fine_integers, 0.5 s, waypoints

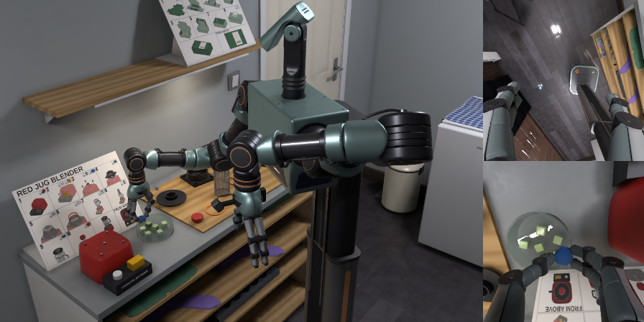R 463 -400 102, 0 0 -100, 90 45 0, 21, tips 0 -20 145, 12 18 147, -12 17 146. L 315 327 445, 0 0 -100, 0 -100 0, 126, tips 0 75 145, 12 -74 147, -12 -74 147. Base. Camera 653 1236 1158, -30 -84 -46, -94 35 -2
46278,-40003,10205,16541,26697,-70,2094,0,-2047,14501,1151,1771,14677,-1152,1742,14647,31484,32696,44451,-31416,0,31,12610,0,7513,14545,1152,-7408,14653,-1152,-7408,14653,0,0,0

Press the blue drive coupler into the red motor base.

46188,-39991,10252,16543,26699,-68,725,0,-1458,14308,1151,1288,14547,-1152,1439,14500,31381,32391,44610,-31407,-1,16,12610,0,7515,14544,1151,-7409,14653,-1151,-7409,14653,4572,-1715,28
